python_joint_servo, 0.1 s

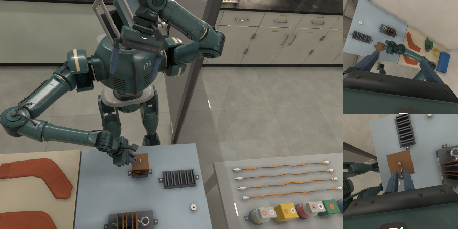R joints 98 47 -104 117 -83 53 -12, 418 -78 196, 9 46 -88, 98 -21 -1, 16. L joints 138 9 -64 73 -70 103 78, 342 -48 654, 43 -35 -83, -13 -93 33, 110. Torso joints 477. Base. Camera 805 -149 1153, -49 27 -83, 32 94 12
right.servo_j([1.712, 0.820, -1.812, 2.036, -1.443, 0.926, -0.202])
right.gripper.move(0.016)
left.servo_j([2.411, 0.156, -1.117, 1.279, -1.219, 1.794, 1.358])
left.gripper.move(0.110)
torso.move(0.477)
base.move(0.000, 0.000, 0.000)

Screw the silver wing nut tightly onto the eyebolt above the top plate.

right.servo_j([1.706, 0.777, -1.808, 2.016, -1.455, 0.920, -0.174])
right.gripper.move(0.001)
